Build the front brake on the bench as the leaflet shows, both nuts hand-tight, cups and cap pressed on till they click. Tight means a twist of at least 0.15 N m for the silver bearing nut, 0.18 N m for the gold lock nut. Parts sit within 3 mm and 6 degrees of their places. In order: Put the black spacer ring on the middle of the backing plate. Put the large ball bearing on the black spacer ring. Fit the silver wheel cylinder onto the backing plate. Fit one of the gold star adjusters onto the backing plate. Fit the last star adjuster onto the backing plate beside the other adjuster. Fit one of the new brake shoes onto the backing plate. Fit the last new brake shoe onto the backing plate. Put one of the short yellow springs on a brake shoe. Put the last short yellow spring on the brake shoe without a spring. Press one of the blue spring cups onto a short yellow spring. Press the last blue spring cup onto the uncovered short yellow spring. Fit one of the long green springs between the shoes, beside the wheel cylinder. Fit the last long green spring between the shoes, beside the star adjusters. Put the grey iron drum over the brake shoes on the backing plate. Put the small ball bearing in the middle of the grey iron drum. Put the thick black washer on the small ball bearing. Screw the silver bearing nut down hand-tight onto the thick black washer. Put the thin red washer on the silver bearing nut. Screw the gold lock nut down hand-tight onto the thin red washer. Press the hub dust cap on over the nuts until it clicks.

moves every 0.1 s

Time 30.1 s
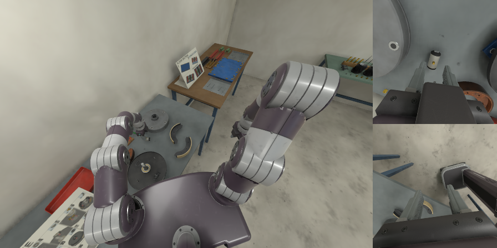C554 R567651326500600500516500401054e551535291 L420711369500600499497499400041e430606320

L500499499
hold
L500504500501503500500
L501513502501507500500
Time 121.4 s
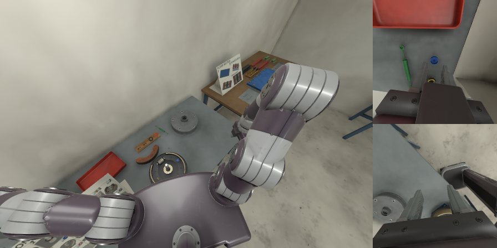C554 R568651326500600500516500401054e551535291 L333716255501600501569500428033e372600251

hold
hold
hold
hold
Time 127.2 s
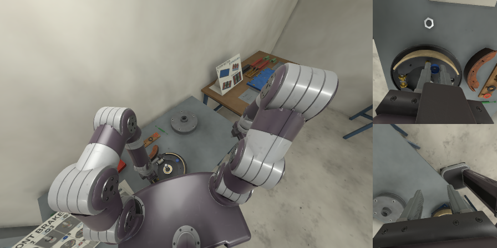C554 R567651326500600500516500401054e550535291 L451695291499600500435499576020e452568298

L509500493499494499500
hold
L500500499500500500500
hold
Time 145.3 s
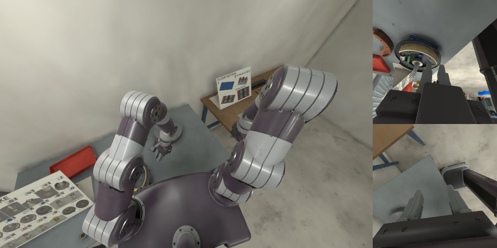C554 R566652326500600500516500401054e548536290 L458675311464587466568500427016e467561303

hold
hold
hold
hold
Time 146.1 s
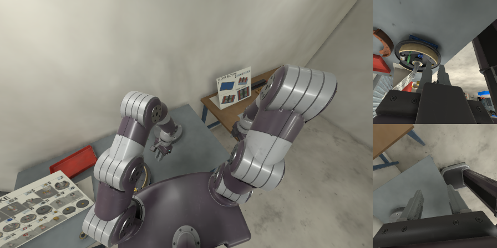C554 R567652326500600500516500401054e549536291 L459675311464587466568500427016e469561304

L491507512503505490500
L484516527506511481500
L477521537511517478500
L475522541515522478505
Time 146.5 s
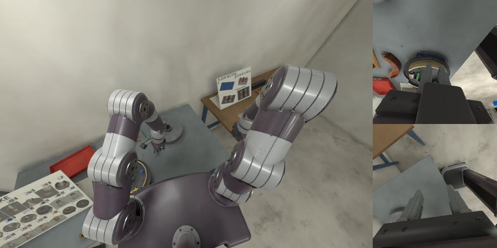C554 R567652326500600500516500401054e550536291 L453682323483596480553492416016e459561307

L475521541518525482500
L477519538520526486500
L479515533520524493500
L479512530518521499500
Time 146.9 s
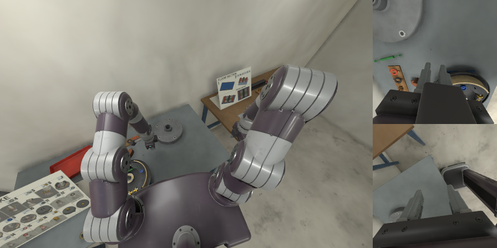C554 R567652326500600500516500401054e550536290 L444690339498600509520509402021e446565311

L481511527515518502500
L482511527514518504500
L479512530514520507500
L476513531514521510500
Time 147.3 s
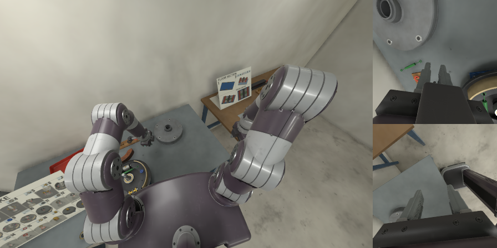C554 R567652326500600500516500401054e550536290 L436696351497596528492527404021e441574308

L473515533513523512505
L470516537510525514500
Re500500501 L468518540506525517497e491541501
Re500500502 L466520541503523520500e493543507
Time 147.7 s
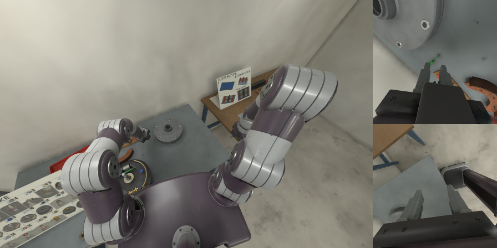C554 R567651326500600500516500401054e550536291 L425704367491591540453532418023e437591305

Re500500502 L467519540500520522500e495541515
Re500500502 L467518539497518522500e495538523
Re500500502 L468518536494517520500e495535527
L472516531492514517500
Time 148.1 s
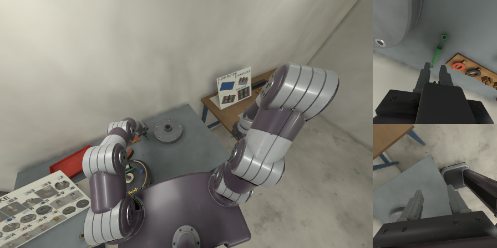C554 R567651326500600500516500401054e550535291 L412712382476589539427510432023e434606314

L481511521493509513500
L491504510496504507500
hold
hold
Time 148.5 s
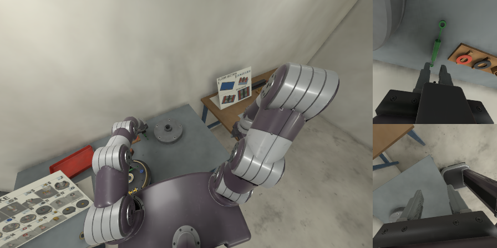C554 R567651326500600500516500401054e550535291 L408715386470589535423500436023e433612318

hold
hold
hold
L500500499
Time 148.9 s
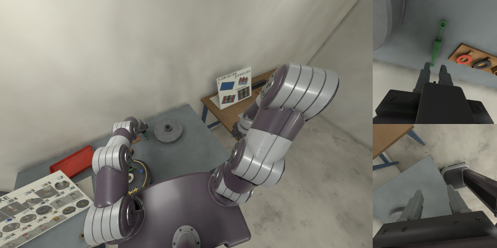C554 R567651326500600500516500401054e550535291 L408714386470589536423500436023e433612319

L501500499
hold
hold
hold
L501513498501501500500
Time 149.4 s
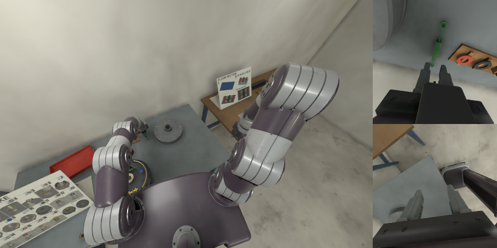C554 R567651326500600500516500401054e550535291 L409715386470588536423500436023e434612319

L503526498501502500500
L503523498
L501511499
L500503500
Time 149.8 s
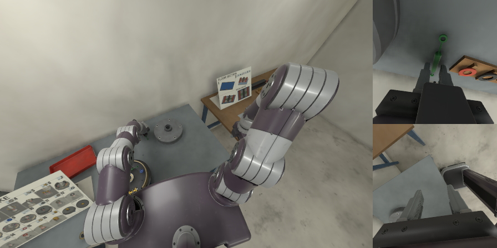C554 R567651326500600500516500401054e550535291 L410723386471588537422500438023e434620318

hold
hold
L500499498500500500477
hold
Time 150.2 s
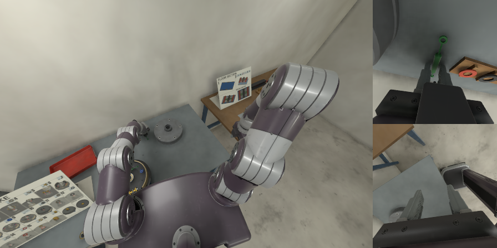C554 R567651326500600500516500401054e550535291 L410723386471588537422500438011e434621318

hold
hold
L500498499
L500494499
L500487499
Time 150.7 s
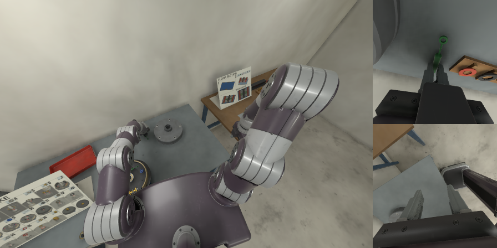C554 R567651326500600500516500401054e550535291 L410722386471588537422500438011e434620318

L500475498
L500466499
L500475498
L500490498
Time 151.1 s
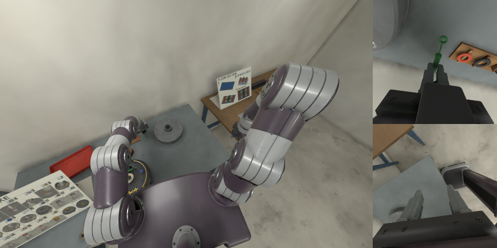C554 R567651326500600500516500401054e550535291 L410712386471588537422500438011e434610318

hold
hold
L504492484
L509484467
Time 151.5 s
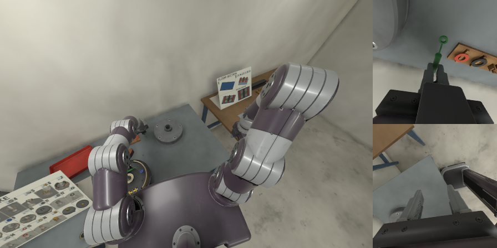C554 R567651325500600500516500401054e550535290 L411710382471588537422500438011e435607316

L513479455
L514479450500499500500
L514479449499495500500
L513479449499489500500
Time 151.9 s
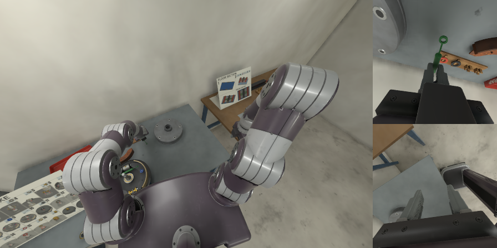C554 R567651326500600500516500401054e550535291 L416701363469588536425501434011e438595303

L512480449499482500500
L512480448499476500500
L512479447499474500500
Re499500500 L512479447499474500500e515471485
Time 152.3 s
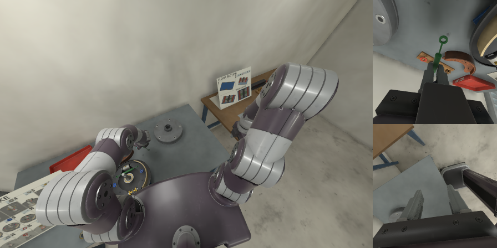C554 R567651326500600500516500401054e550535291 L421692342459588525450501414011e445584291

Re500500499 L513479446499473500500e514470487
L512479447499473500500
L512479446499473500500
Re500500499 L513479447498474500500e510474487
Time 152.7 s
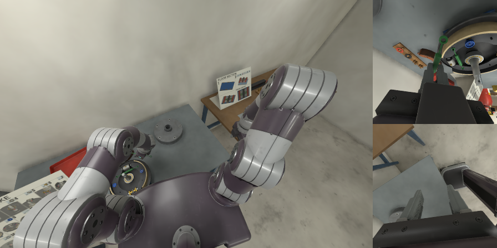C554 R567652326500600500516500401054e550536291 L426684320452588509485502401011e450573283

Re500500498 L513479447498474500500e509472491
Re500500498 L512481447498473500500e508473494
L507488445499473500500
L500497444499473500500
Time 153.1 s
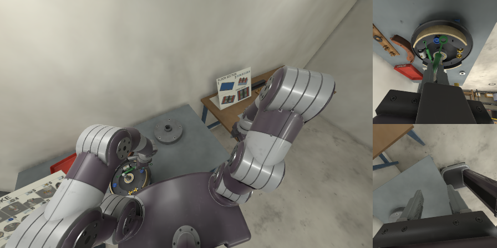C554 R567653326500600500516500401054e550537291 L430678298452587490522501402011e453564278

L488512451499473500500
L478526460499475500500
L472535471499485500500
Re500500499 L470537480500495500500e478528525
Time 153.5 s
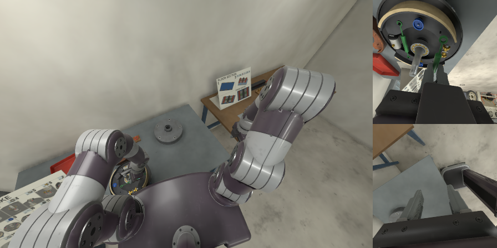C554 R567652326500600500516500401054e550537291 L421689284458587476548499413011e447570280

L472533484e478526524
Re499502498 L478527488e481523513
L487516492e489516505
L495505496
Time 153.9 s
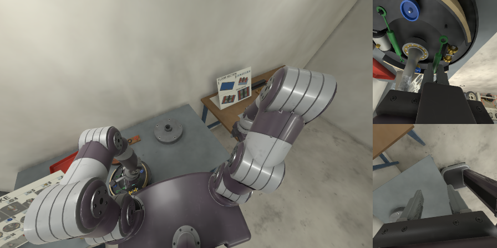C554 R567651326500600500516500401054e550536290 L414698279458588476549499413011e439578287

L499501498
hold
hold
hold
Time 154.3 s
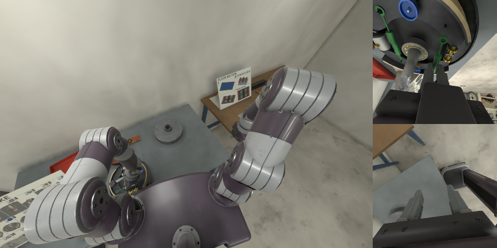C554 R567652326500600500516500401054e549536290 L413698279458587476548500412011e439579287

L501509501
L503517502499499499500
L503518501e499517513
L501513501e499512510
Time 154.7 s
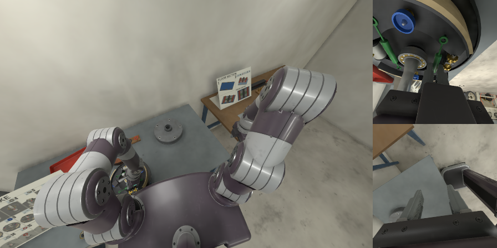C554 R567651326500600500516500401054e550536290 L414704280459587475549498413011e439584291

Re501499502 L500509500e499508504
L500505500e500505500
L500502499e500502500
Le500502500
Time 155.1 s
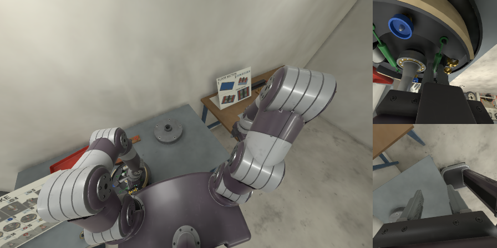C554 R567652326500600500516500401054e549536291 L414706280458587475549499413011e438586292

hold
hold
L500502499501500500514
L500502499501500500505
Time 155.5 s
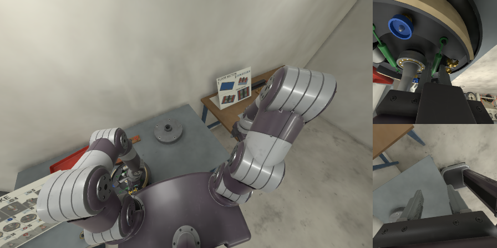C554 R567652326500600500516500401054e550536291 L414706280458588476549499413023e439586292

hold
hold
L499497500
L499492499
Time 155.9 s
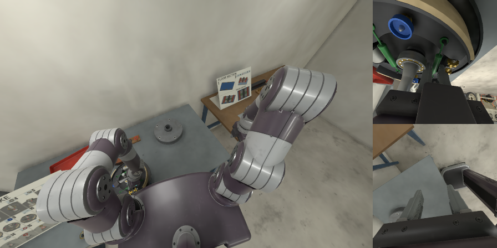C554 R567652326500600500516500401054e550536290 L414706280458588476549499413016e439586292

L500484499
L500473499
L500474499
L500486498499500500500
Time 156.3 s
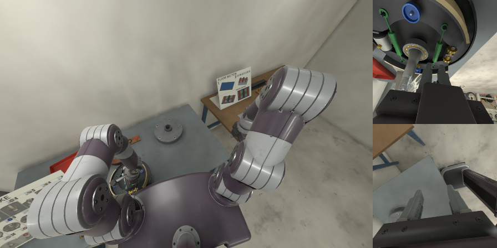C554 R567652326500600500516500401054e550536291 L414698280458588476549500413016e439577289

hold
hold
hold
hold
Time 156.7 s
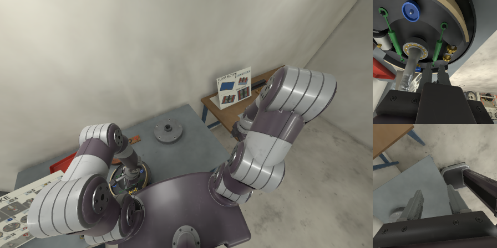C554 R567652326500600500516500401054e550536290 L414697280458588475549499413016e439577289

R487505508498506501500 L516492501501495496500
R473510517496512501503 L533485504502489492500
R464514524496516501500 L542482513502485489500
R460516527496518501484 L543483522503483488496
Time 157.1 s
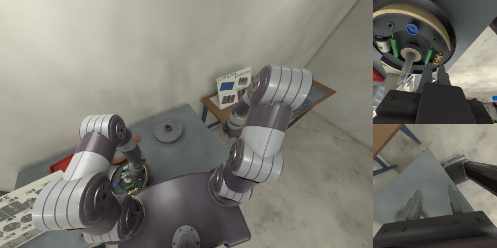C554 R556656334499600495499495400057e547539299 L428691284472592473562495422016e443570293

R456517529496519505500 L537486534504482487500
R454516529497519510474 L528491544504482487500
R454515529498519511500 L519496550505482486500
R455515529498519509490 L514499553506482486496
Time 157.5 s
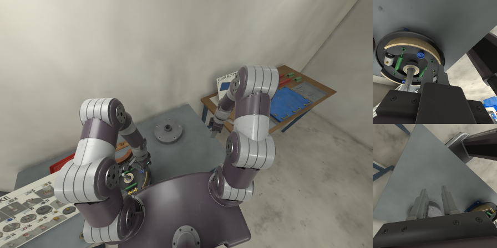C554 R540662344489599491476488404031e543546311 L438687299492596473577489437012e443563301

R454515528498519508500 L510500555507482487500
R454515528499519507489 L509500556508482490500
R455515529499519507500 L509499556508482491500
R456515530499519508490 L509498555509483490494
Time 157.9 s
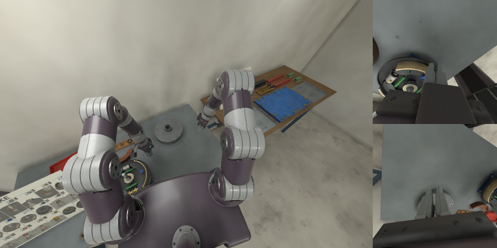C554 R520670358477597493450481416000e537555322 L443688325514598485589481459000e439566306

R456515530500519508500 L508498556510483490500
R456514530501519508500 L508498557510482491500
R456514530501519508500 L507498557511482492500
R456515531501519509500 L507498558512482492500
